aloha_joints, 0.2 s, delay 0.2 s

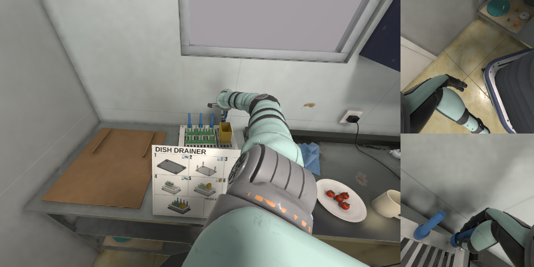R joints 20 83 -44 47 82 -51 74, 321 -805 950, -2 0 -100, 23 -97 -1, 8, tips 13 27 104, 18 48 105, 3 48 105. L joints -10 12 -7 45 43 -44 20, 87 275 538, -56 -40 -73, -67 -29 68, 81, tips 13 10 103, 18 -89 104, 3 -90 105. Torso joints 358. Base. Head -58 41. Camera 50 -75 1497, 38 -65 -66, -85 -52 2
[-0.177, 0.204, -0.126, 0.786, 0.749, -0.772, 0.355, 1.00, 0.013, 0.010, 0.103, 0.018, -0.089, 0.104, 0.003, -0.090, 0.105, 0.351, 1.446, -0.769, 0.822, 1.430, -0.882, 1.299, 0.10, 0.013, 0.027, 0.104, 0.018, 0.048, 0.105, 0.003, 0.048, 0.105, 0.358, 0.000, 0.000, 0.000, -1.019, 0.709]

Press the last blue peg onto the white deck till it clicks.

[-0.177, 0.204, -0.126, 0.786, 0.749, -0.772, 0.355, 1.00, 0.013, 0.010, 0.103, 0.018, -0.089, 0.104, 0.003, -0.090, 0.105, 0.356, 1.421, -0.774, 0.799, 1.408, -0.866, 1.294, 0.00, 0.014, 0.037, 0.102, 0.017, 0.041, 0.103, 0.004, 0.046, 0.104, 0.358, 0.000, 0.000, 0.000, -1.019, 0.709]
